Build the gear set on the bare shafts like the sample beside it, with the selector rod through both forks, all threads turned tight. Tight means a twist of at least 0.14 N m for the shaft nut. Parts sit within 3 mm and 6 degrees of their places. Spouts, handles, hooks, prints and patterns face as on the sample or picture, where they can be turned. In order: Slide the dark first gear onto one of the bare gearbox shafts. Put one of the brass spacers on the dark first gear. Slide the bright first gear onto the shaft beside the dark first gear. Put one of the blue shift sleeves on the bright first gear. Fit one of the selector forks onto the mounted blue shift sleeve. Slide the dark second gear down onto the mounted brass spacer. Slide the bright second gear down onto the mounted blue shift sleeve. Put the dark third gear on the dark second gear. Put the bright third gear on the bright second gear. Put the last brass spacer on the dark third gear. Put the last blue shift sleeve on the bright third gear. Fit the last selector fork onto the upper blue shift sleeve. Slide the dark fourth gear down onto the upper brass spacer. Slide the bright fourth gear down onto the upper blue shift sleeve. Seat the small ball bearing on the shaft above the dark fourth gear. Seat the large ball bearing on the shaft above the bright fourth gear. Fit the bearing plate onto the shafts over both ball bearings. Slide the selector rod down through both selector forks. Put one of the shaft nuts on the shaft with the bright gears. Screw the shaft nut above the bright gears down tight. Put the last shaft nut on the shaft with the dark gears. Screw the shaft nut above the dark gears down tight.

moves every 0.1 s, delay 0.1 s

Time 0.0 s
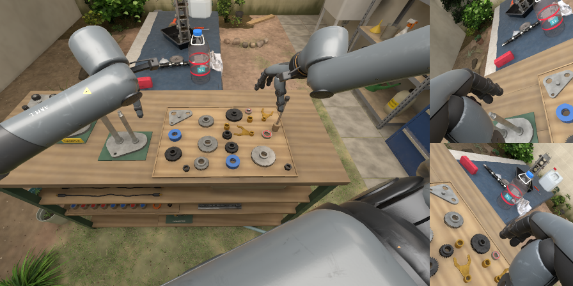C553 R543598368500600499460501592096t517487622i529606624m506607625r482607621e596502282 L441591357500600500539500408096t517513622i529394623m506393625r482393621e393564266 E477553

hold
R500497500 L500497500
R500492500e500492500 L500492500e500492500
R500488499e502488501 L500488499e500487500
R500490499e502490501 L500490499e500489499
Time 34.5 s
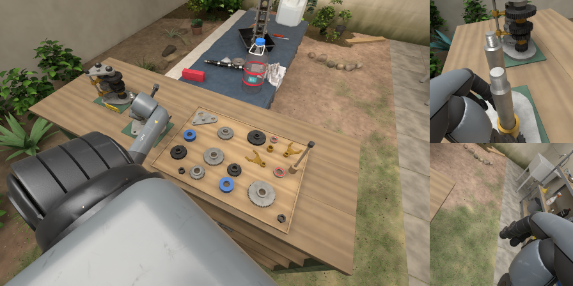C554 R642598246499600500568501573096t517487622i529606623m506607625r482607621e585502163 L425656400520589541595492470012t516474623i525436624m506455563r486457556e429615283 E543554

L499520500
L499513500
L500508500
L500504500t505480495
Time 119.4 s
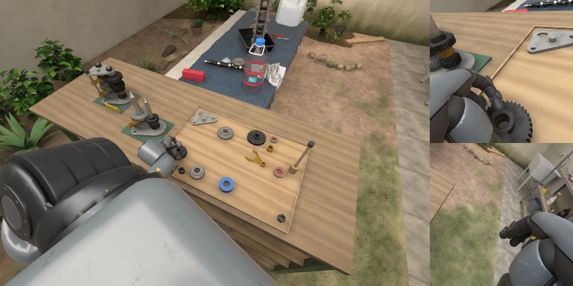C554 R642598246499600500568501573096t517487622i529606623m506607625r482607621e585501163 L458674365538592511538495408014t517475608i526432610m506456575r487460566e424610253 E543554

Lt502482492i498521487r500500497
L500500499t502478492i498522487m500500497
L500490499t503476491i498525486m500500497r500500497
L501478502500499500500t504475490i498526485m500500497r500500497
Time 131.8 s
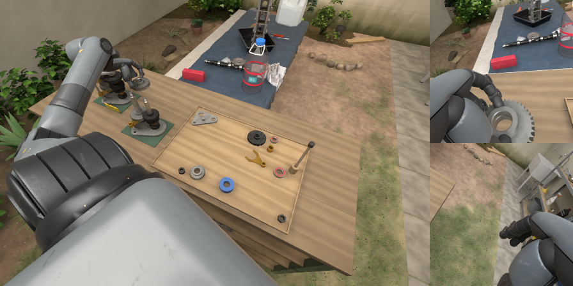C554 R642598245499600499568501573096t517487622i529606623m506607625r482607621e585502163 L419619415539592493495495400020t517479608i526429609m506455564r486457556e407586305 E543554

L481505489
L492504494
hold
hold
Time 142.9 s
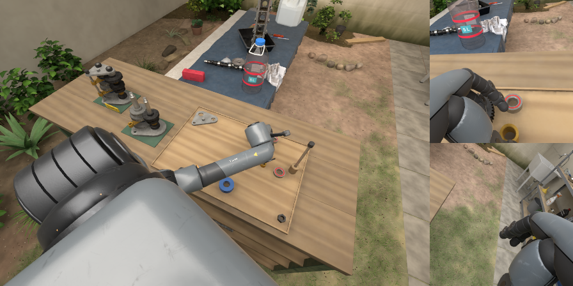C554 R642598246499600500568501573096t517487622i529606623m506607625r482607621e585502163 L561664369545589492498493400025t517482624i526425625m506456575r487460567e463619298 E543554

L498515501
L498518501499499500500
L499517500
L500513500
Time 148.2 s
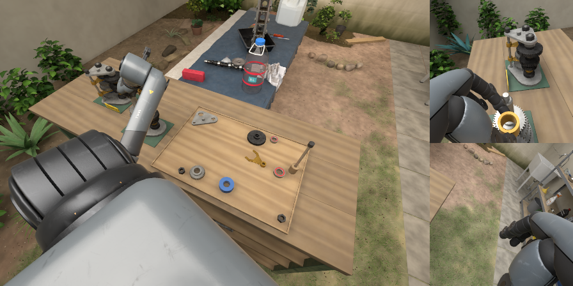C554 R642598246499600500568501573096t517487622i529606623m506607625r482607621e585502163 L425619400516589543598492480011t517473623i525434624m506455563r486457556e431614292 E543554

L500513497t503481494e498501492
L500514498
L500514499
L500513500
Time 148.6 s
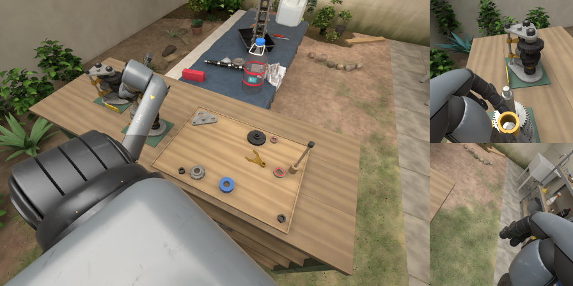C554 R642598246499600500568501573096t517487622i529606623m506607625r482607621e585502163 L425625399516589542598492480011t516472623i525434624m506455563r486457556e431614290 E543554

L500516500
L500519500
L499525500
L499529500
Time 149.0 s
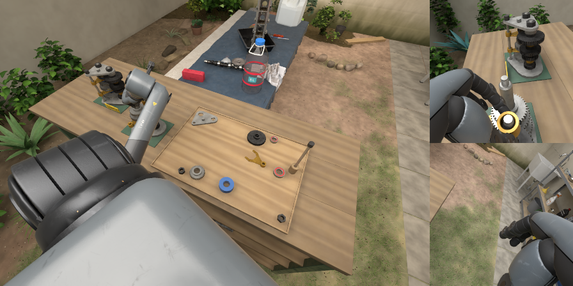C554 R642598246499600500568501573096t517487622i529606623m506607625r482607621e585502163 L425632400516589543598492479011t516472623i525434624m506455563r486457556e432615288 E543554

L499526499e500502493
L499518499e499501495
L499512499e500500497
L499508499
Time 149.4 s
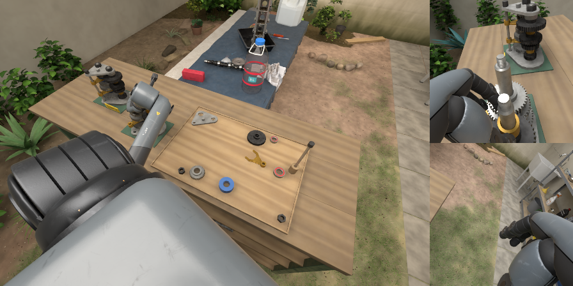C554 R642598246499600500568501573096t517487622i529606623m506607625r482607621e585502163 L425642400516589543598492479011t516473623i525434624m506455563r486457556e433616285 E543554

L499505499
hold
L499503500
hold
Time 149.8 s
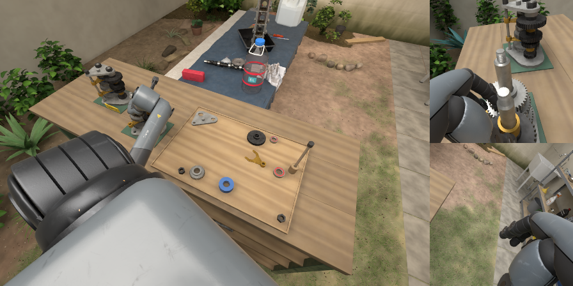C554 R642598246499600500568501573096t517487622i529606623m506607625r482607621e585502163 L425644400516589543598492479011t517473623i525434624m506455563r486457556e433616285 E543554

hold
Lt502490498i499509498
L499502500t500499500i500501500
Lt500501500i500499500
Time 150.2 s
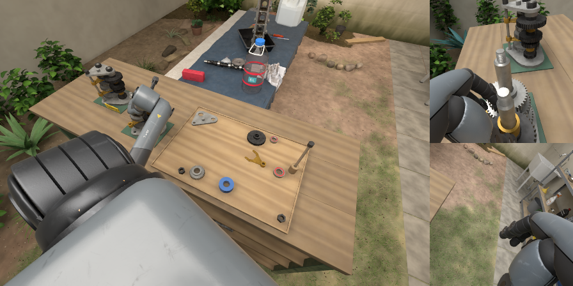C554 R642598246499600500568501573096t517487622i529606623m506607625r482607621e585502163 L425644400516589543598492479013t517474623i525434625m506455563r486457556e433616285 E543554

L499501500t500501500i500498500
Lt500501500i500498500
L500496500t500502500i500497500
L500488498t500507500i500494500m500501504r500501504
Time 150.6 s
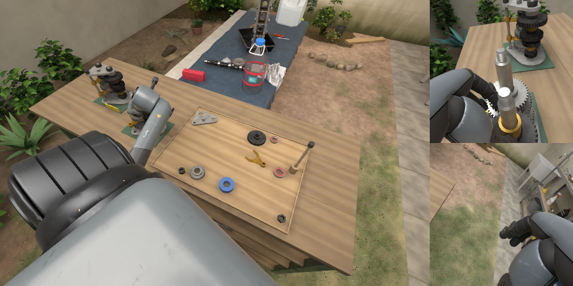C554 R642598246499600500568501573096t517487622i529606623m506607625r482607621e585502163 L425645399516589542598492480016t517476624i525432625m506455563r486457556e433616284 E543554

L500477495t500508500m500502507r500503506
L499463492t500505500i500496500m500502507r500502507
L500454490t500501500m500500506r500501506e493496504
L508458485t500505500i500494500m500499505r500500504e495498502
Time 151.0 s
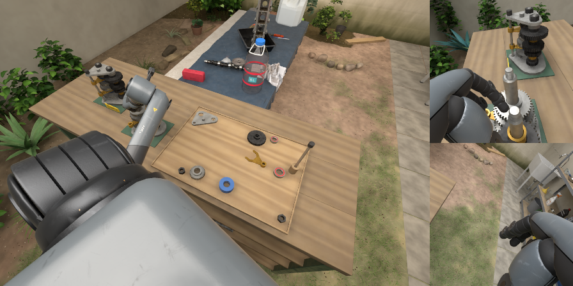C554 R642598246499600499568501573096t517487622i529606623m506607625r482607621e585502163 L425629396516589543598492480024t517483624i526426625m506457571r487460564e431616285 E543554

L518468480t500511500i501488500r500500503e500501497
L529487473t500514500i501485500e506505487
L538504468t500511500e511508477
L542513466e513508473
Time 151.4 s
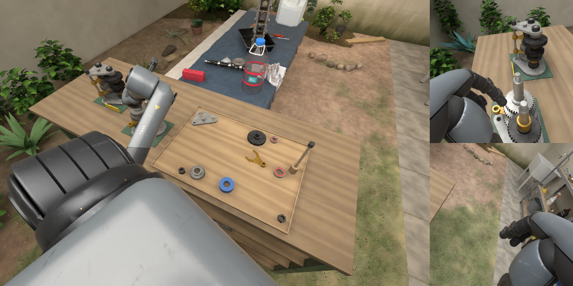C554 R642598246499600499568501573096t517487622i529606623m506607625r482607621e585502163 L434622386516589543598492480043t517494624i527413625m506456574r487460566e432616282 E543554

L542515466e512506472
L541517467500501499500e502501474
L540519467500503499500e493497475
L539520467499507500500e493496474
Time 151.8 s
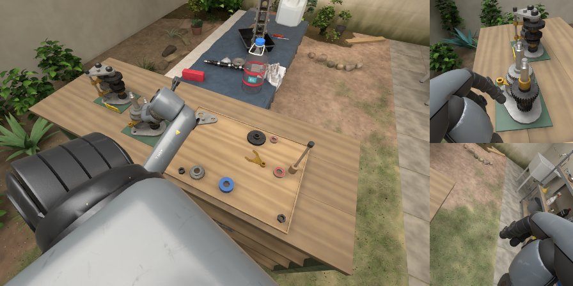C554 R642598246499600499568501573096t517487622i529606623m506607625r482607621e585502163 L452628372517589543597492479048t516498624i528410625m506456574r487460566e435619271 E543554

L539520467499511500500e492494474
L540521467500513500500e487491477
L540521467500514500500e486490479
L539521467500514500500e490491481
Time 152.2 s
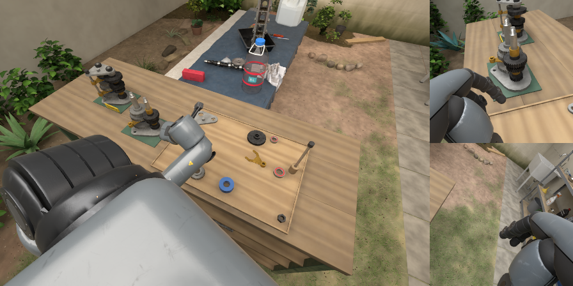C554 R642598246499600499568501573096t517487622i529606623m506607625r482607621e585502163 L470637357522589540593493463048t516498624i528410625m506456574r487460566e431616260 E543554

L538522468500514500500e492492484
L539523468500515500500e493493488
L538522469500515499500e494495492
L537522469500514500500e496497496
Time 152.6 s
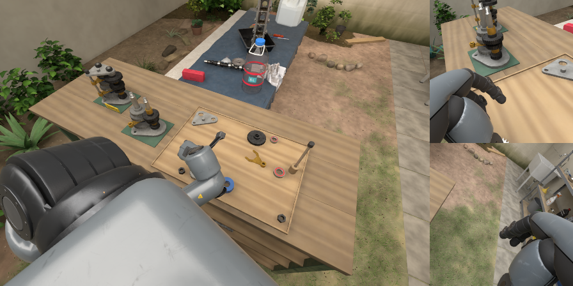C554 R642598246499600499568501573096t517487622i529606623m506607625r482607621e585502163 L487647343530589535583494444048t516498624i528410625m506456574r487460566e427612253 E543554

L537523469500514500500e498498499
L536525471500514500500e500500501
L533526473500513500500e502502502
L524524481499509499500e503502502
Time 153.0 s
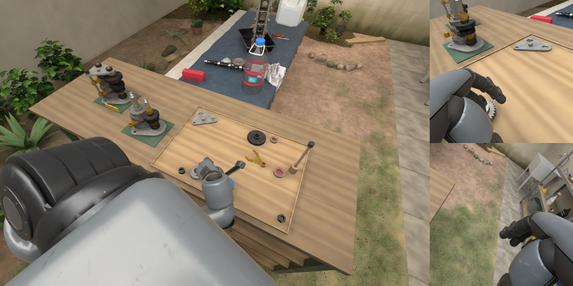C554 R642598246499600500568501573096t517487622i529606623m506607625r482607621e585502163 L503657329535589528569495428048t516498624i528410625m506456574r487460566e426612252 E543554

L514519489499504499500e503502502
L505511495
hold
L500500500
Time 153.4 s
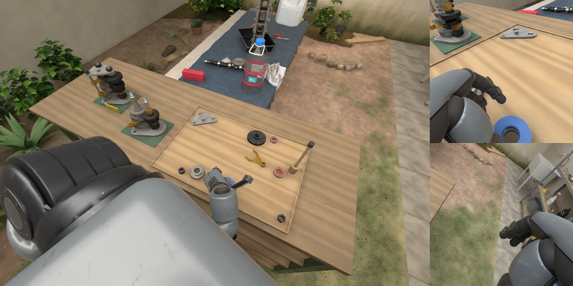C554 R642598246499600500568501573096t517487622i529606623m506607625r482607621e585502163 L509664324537589526565495424048t516498624i528410625m506456574r487460566e428613253 E543554

hold
L500501500
L500508500
L500515500
L500518500
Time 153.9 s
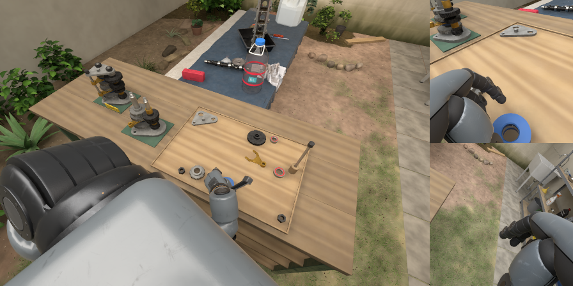C554 R642598246499600500568501573096t517487622i529606623m506607625r482607621e585502163 L509667324537589526565494424048t516498624i528410625m506456574r487460566e428613253 E543554

L500517500
L499513500
L499508500
L500504500
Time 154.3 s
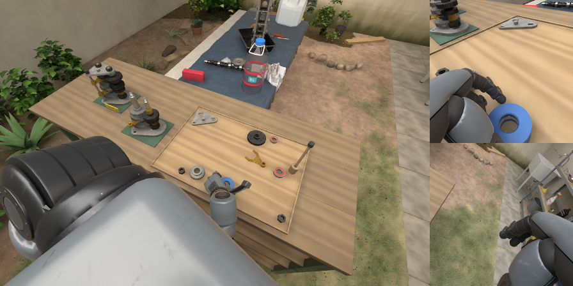C554 R642598246499600500568501573096t517487622i529606623m506607625r482607621e585502163 L509673324537589526565494424048t516498624i528410625m506456574r487460566e429613253 E543554

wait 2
Lt500498500i499504500
Lt500492500i499509500
Lt500489500i499513500
Lt500489500i499507500
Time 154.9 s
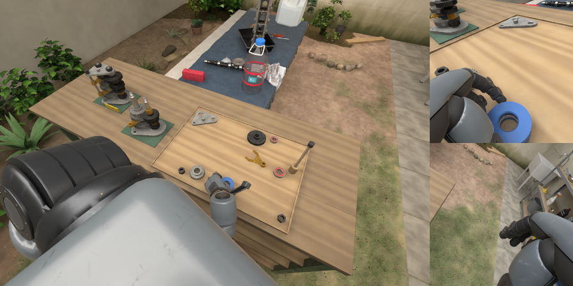C554 R642598246499600500568501573096t517487622i529606623m506607625r482607621e585502163 L509674324537589526565494424044t517495624i527414625m506456574r487460566e429613253 E543554

Lt500502500i500501500
Lt501493500i499509499m500500499r500500499
Lt502483499i499520497m500500497r500500497
Lt502474497i498526495
